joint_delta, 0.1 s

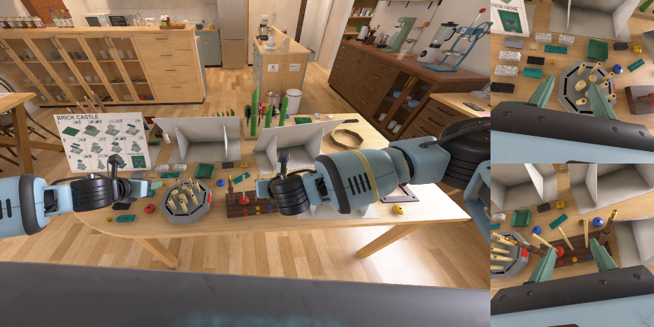R joints 104 25 -115 121 32 -73 -75, 464 -55 225, 70 13 -71, 17 -98 -1, 60. L joints 108 77 -126 125 25 -44 -102, 460 368 198, 70 -2 -71, -4 -100 -1, 60. Torso joints 504. Base. Head 3 45. Camera 112 4 671, 70 4 -71, 5 -100 0

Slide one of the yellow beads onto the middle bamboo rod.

R558558520538567513457500 L392522540453403552549500 T501 B500500500 E500499
